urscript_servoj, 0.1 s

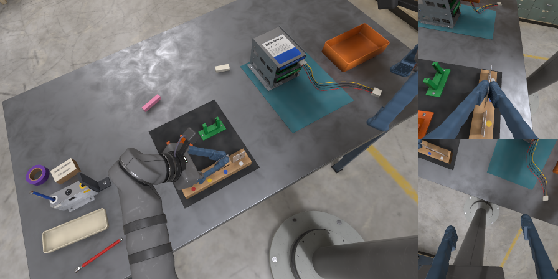R joints 107 33 -72 126 -108 128 -139, 327 -94 306, 0 0 -100, 19 -98 0, 124. L joints 59 43 -57 82 -98 103 -109, 536 154 94, -23 -71 -67, -95 32 0, 0. Camera 358 313 709, 35 -26 -90, -72 -69 -8
servoj([1.8651, 0.5796, -1.2591, 2.2004, -1.8817, 2.2378, -2.4184]) # right
rq_move(0) # right
servoj([1.0362, 0.7577, -1.0025, 1.4236, -1.7187, 1.7970, -1.9081]) # left
rq_move(255) # left

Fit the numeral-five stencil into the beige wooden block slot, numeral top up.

servoj([1.8658, 0.5788, -1.2594, 2.2007, -1.8819, 2.2384, -2.4180]) # right
servoj([1.0300, 0.7587, -1.0050, 1.4253, -1.7188, 1.7927, -1.9111]) # left
rq_move(254) # left
